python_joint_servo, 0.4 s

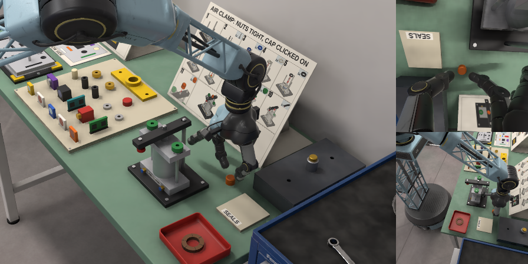R joints 49 59 42 87 -46 52 -82, 755 -292 52, 0 0 -100, 0 100 0, 31, tips 0 -29 176, 30 125 156, 0 25 178, -30 124 157. Torso joints 569. Base. Camera -7 -1116 981, 50 63 -60, 80 -60 4
arm.servo_j([0.859, 1.033, 0.733, 1.522, -0.808, 0.913, -1.425])
arm.gripper.move(0.031)
arm.move_thumb(0.000, -0.029, 0.176)
arm.move_index(0.030, 0.125, 0.156)
arm.move_middle(0.000, 0.025, 0.178)
arm.move_ring(-0.030, 0.124, 0.157)
torso.move(0.569)
base.move(0.000, 0.000, 0.000)

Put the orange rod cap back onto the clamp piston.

arm.servo_j([0.856, 1.039, 0.727, 1.522, -0.814, 0.903, -1.421])
arm.move_index(0.030, 0.125, 0.157)
arm.move_middle(0.000, 0.026, 0.178)
